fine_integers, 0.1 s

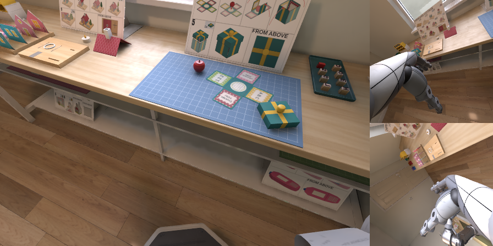R 584 220 479, 5 91 41, 33 37 -87, 104, tips 9 -10 133, 25 112 135, 6 113 135, -11 113 131. L 392 549 272, 0 0 -100, -100 0 0, 104, tips 9 10 133, 25 -112 135, 6 -113 135, -11 -113 131. Base. Head -5 51. Camera 130 -4 398, 63 -6 -77, -9 -100 0
58362,21963,47925,-11425,-1461,-3305,10370,875,-1006,13304,2486,11233,13489,648,11275,13531,-1137,11321,13131,39232,54914,27181,22197,-22195,-1,10370,877,992,13309,2490,-11246,13485,649,-11257,13531,-1139,-11328,13127,0,0,0,-933,8820

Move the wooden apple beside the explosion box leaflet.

63346,16882,50871,-7651,5049,-1393,10370,877,-993,13308,2491,11221,13493,655,11266,13535,-1140,11305,13136,39225,54928,27143,22210,-22203,-9,10370,877,992,13309,2490,-11246,13485,650,-11257,13531,-1139,-11328,13128,-7,8,6,-933,8821
